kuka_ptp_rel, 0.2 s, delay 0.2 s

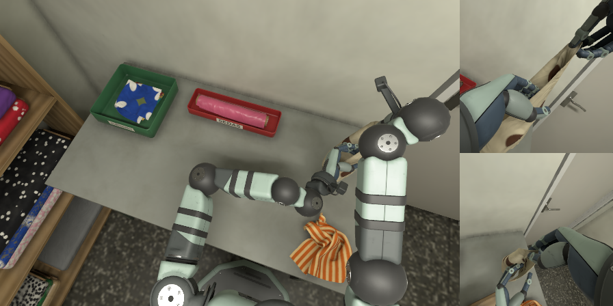R joints 148 -16 6 34 55 -81 17, 581 -112 405, 15 34 -93, 64 -75 -17, 0, tips 12 37 103, 17 46 105, 3 45 104, -11 42 102. L joints 92 13 111 105 47 66 25, 558 -121 287, 51 -86 -8, -86 -51 0, 25, tips 13 -21 105, 18 -58 106, 3 -58 105, -10 -59 102. Torso joints 591. Base. Camera 164 101 957, 38 15 -91, 35 -94 -1

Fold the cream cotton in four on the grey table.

R: PTP_REL {A1 -0.02, A2 -0.01, A3 -0.10, A4 -0.06, A5 -0.10, A6 -0.09, A7 0.06}
L: PTP_REL {A1 -0.15, A2 1.36, A3 -4.06, A4 1.78, A5 -5.36, A6 1.04, A7 -1.52}
L: GRIP(24.8)
